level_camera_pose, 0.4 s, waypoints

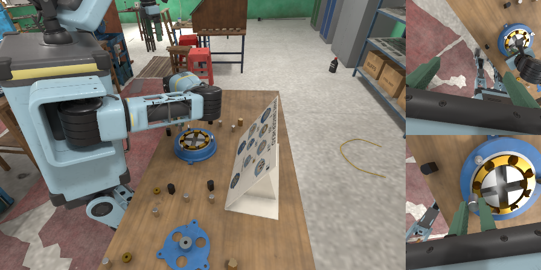R -150 614 879, 0 100 0, 99 0 -17, 19. L -235 264 1082, 0 100 0, 50 0 -86, 110. Base. Camera 745, -4 62 79, 100 6 0
R463653470500600500599500483019 L441566521500600500550500414110 B500500500

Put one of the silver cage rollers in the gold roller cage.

R466660472500600500599500483000
